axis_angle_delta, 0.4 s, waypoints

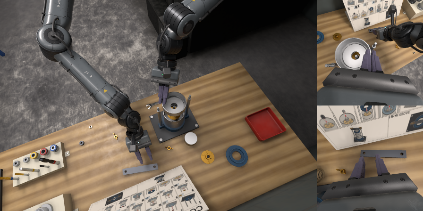R 746 -248 56, 64 -2 -77, -3 -100 0, 33. L 599 -99 232, 53 -37 -76, -57 -82 0, 5. Base. Camera 884 -183 821, -42 9 -90, 36 93 -7

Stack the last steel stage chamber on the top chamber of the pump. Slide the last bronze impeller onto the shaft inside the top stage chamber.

right position: 0.0 0.1 0.0; rotation: 0.04 -0.60 -0.80 0.2
left position: 0.0 0.0 -1.0; rotation: 0.53 -0.85 -0.02 0.3; gripper: 0.0
base: 0.0 0.0 0.0
